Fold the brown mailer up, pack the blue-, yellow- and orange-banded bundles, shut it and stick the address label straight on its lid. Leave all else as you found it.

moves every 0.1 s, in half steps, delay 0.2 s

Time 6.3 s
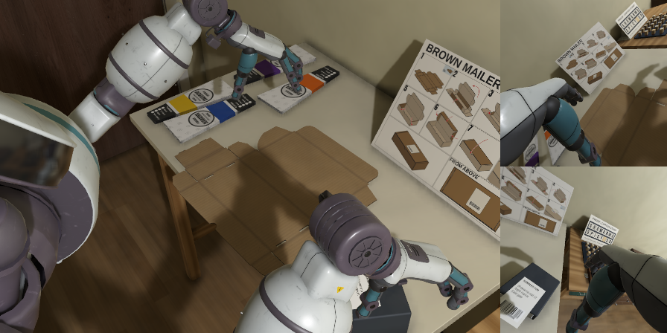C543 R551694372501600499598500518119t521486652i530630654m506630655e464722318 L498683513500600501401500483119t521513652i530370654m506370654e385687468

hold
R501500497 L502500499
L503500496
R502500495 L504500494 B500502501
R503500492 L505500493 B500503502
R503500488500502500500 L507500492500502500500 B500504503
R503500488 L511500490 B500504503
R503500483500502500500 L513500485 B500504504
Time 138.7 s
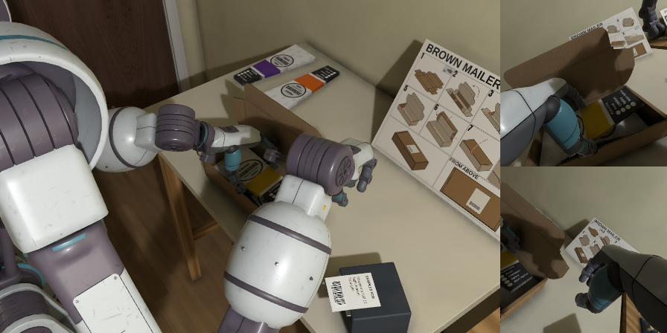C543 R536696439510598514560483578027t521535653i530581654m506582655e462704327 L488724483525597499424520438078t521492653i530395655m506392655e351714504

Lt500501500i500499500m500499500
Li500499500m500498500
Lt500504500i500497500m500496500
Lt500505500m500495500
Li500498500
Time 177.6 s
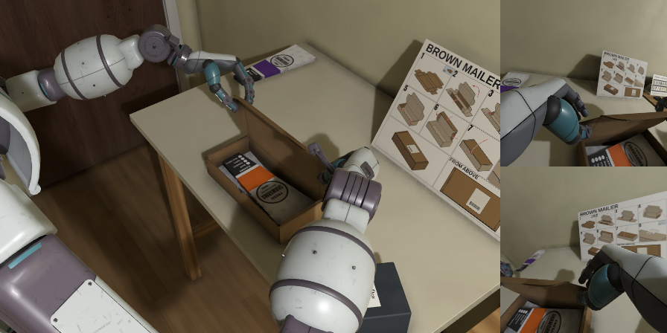C543 R530703458459570559582500557016t521540653i530576655m506576655e483674306 L480704529543569442420500440019t521462653i530423655m506421654e325691523

Rt500505500i500494500m500495500 Lt500495500i500506500m500505500
Rt500505500i500493500m500495500 Lt500495500i500506500m500506500
Rt500505500m500495500 Lt500495500i500506500m500506500
R499500498500504500500t500501500i500497499m500498500 L500500500500496500500t500499500i500505500m500506500
R496502497498522501500t501506498i500494498m500499499 L496502497501478502500m500506499
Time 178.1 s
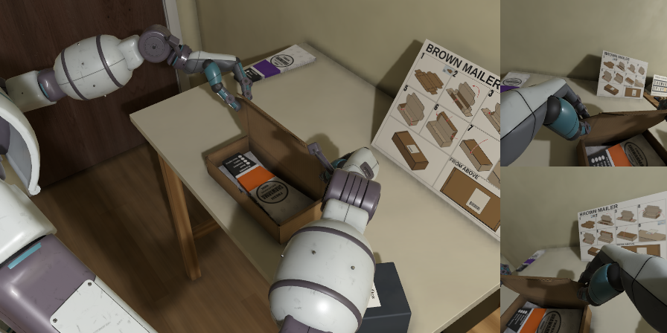C543 R530703458459570559582500557002t521546654i530568656m506569655e483674306 L480704529543569442420500440005t522455654i530432655m506428655e325691523

R492502497498542501500t501513495i499491496m500497498 L493502495501458502500t500493498i500505498m500502499
R488500494500554500500t501518493i499489495m500496497 L490500489500446500500t501486495i500507496m500502498
R488498493504558500500t501516494m500495497 L490500489499442498500t501480493i499509495m501503497
R488498493506560499500t502517494i500489496m500493497 L490500489497440495500t502482494i499509496m501505497
R486500493510562497500 L489500490497438490500m501507497
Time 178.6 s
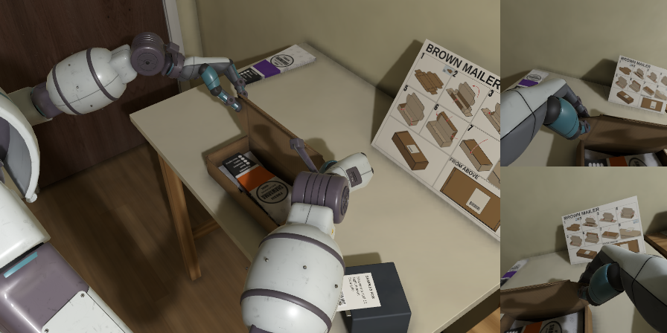C543 R529703458476569568595501532000t521548653i529565654m506569655e475682306 L479704529557569456440499420000t521453653i530436654m505431655e323698514

R481500493514560498500m501492497 L484502485498440486500t502484495
R474502492520558499500 L483502479496442482500
R471502494523554498500 L483504475496446478500e523546340
R471506499526548494500 L487508473498450477500e509528376
R473506504524542491500 L494508474500458476500e503516401
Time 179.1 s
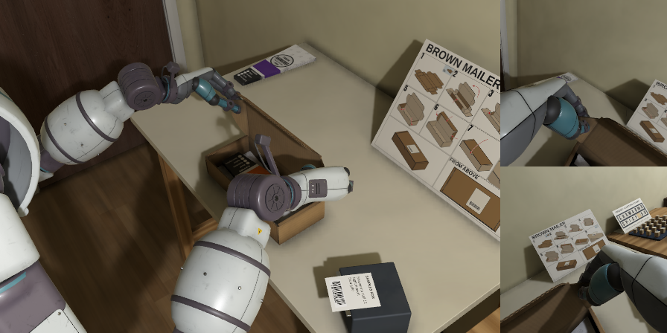C543 R526703457513560579599500483000t520548653i530564654m506570655e443709321 L477704526579560488485500401000t520453653i529436654m506430655e328717476

R471506509524536491500e367534575 L500508473500464473500e507512408
R473504513522528490500e409518550 L507506472501472475500e507508426
R478506515520522490500e445510529 L509508472501480479500t505485495i500511496e504504449
R484504517516516492500t504515495m500491496e466504521 L513504476503486483500e506502466
R486506518514512493500e469504519 L510506480504488485500e504500471
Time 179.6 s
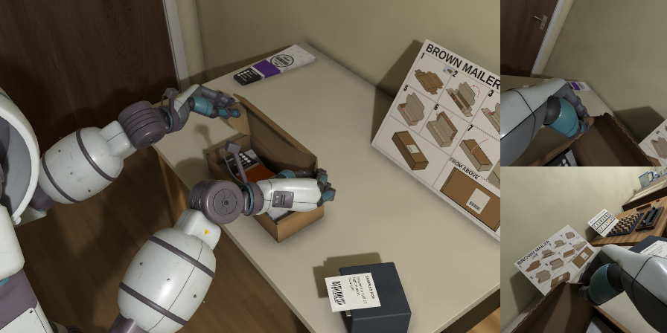C543 R521704457541543580589499454000t520549653i530566655m506569655e410720338 L476705521589543514516500401000t520451653i529434655m506432654e329722452

R484508512513508494500e473502508 L504508480503492488500e498500477
R480508505512504492500i499487495m501495498e477500493 L497508479503496488500t502485495m500503499e486500485
R474512497510502493500e485496474 L491512476503498488500e471498500
R472516493511500495500e498492459 L485516474502500490500e459496517
R471520490509500496500e505490451 L483520473502502490500e454492529
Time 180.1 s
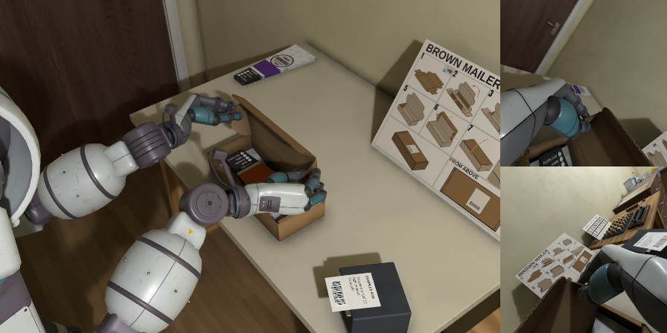C543 R518705458551532580585499447000t521549653i530567656m506567654e403721340 L475706518592532523524500403000t523452653i530432656m506433654e328722445

R471526490507498497500e495490458 L482526476501504493500e452492534
R471532490505498497500e476492469 L482532476500504496500e454490538
R472538489 L482536477501504497500e460492523
R478538491502498499500 L484538481e469494506
R483538493 L489536485e476496496
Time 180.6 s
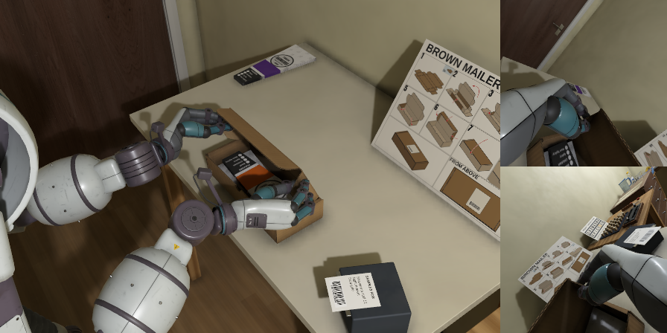C543 R511710454553524581584500446000t522549653i531567655m507568655e401719331 L469711513594525524525500403000t522452653i531431656m506432654e317720451

R489534492 L492534488498502501500e482496495
R492532493 L492530493
R496528495 L496526495
Lt501485494i499515494
hold
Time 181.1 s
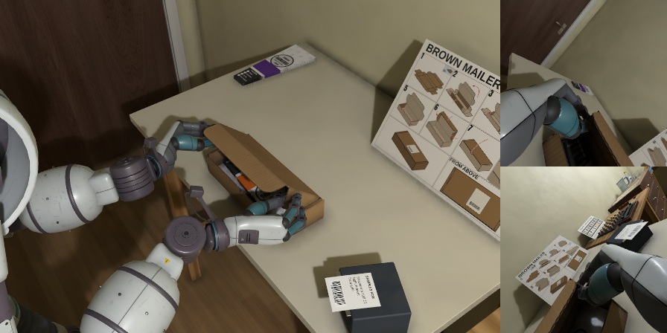C543 R507717451553523582584500446000t523547654i531567655m507567654e394717328 L465718510594523524525500403000t523452653i531433655m506432655e311719450

hold
Li498513495
L503502501500500500500
hold
hold
Rt500518494m500497499
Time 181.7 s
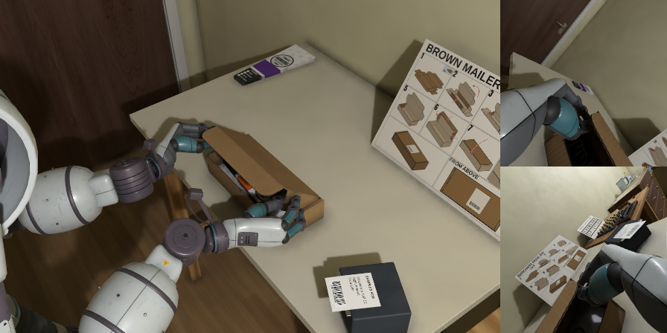C543 R507717451553523582584500446000t523547654i531567655m507566654e393717327 L465719510594523524525500403000t523453653i530434655m506433654e311719449

L503502501500500500500
hold
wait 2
L503502501500500500500
hold
hold
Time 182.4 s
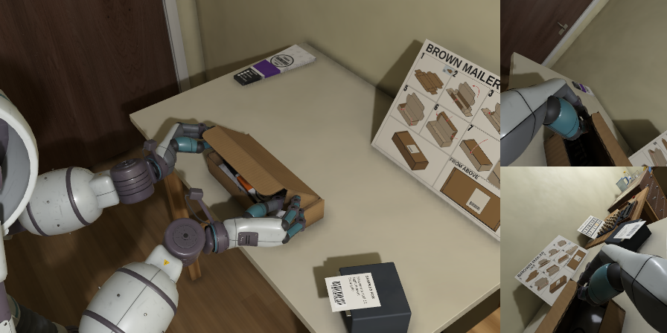C543 R507717451553523582584500446000t523546654i531567655m506566654e393717327 L465718510594522525526500403000t522453653i530434655m506433654e311719448

hold
Lt501485495i499511496m500502499
L502502499499502503500t500493498i500505498m500501499
L504506498498504505500t500501500i500499500m500499500
hold
L504506498t500501500m500499500
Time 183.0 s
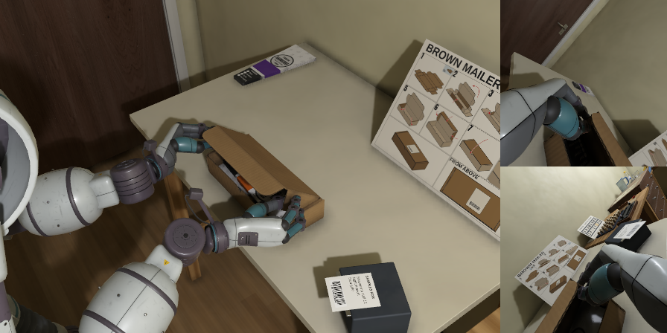C543 R507717451553523582584500446000t523546654i531567655m506566654e393717327 L465718510594523525525500403000t522454653i530433655m506433654e311719448

Lt500501500i500500499m500499500
Lt500502500i500499500m500498500
L502502499t500505500i500494500m500494500
Lt499508500i500488499m500490500
Rt499518494m500498499 Lt499511500i499486498m500488500
Lt499512500i500487499m500488500
